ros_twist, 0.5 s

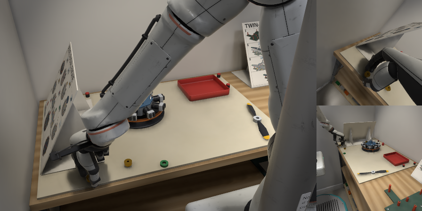R 389 394 33, 0 0 -100, 96 27 0, 34, tips 21 39 177, 34 94 178, 9 94 178, -14 57 94, -30 55 85. Base. Camera -248 370 628, 82 -24 -52, -29 -96 -2

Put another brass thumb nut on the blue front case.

twist: {linear: {x: 0.000, y: 0.000, z: 0.000}, angular: {x: 0.00, y: 0.00, z: 0.00}}
gripper: {position: 0.019}
thumb: {thumb_x: 0.000, thumb_y: 0.017, thumb_z: 0.000}
index: {index_x: 0.000, index_y: -0.015, index_z: 0.000}
middle: {middle_x: -0.002, middle_y: -0.018, middle_z: 0.000}
ring: {ring_x: 0.000, ring_y: 0.000, ring_z: 0.000}
little: {little_x: 0.000, little_y: 0.000, little_z: 0.000}
cmd_vel: {linear: {x: 0.000, y: 0.000}, angular: {z: 0.000}}
